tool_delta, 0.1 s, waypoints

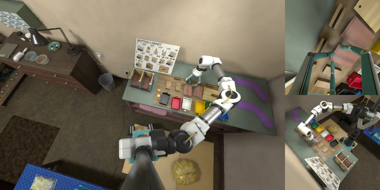R 480 979 501, -4 99 -15, -25 -15 -96, 43, tips 0 1 197, 36 20 199, -36 21 200. Base. Camera 1029, 0 94 35, 100 0 0

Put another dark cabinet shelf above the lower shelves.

R500500500500500500522t500500500i514509500m486508500 B500500500
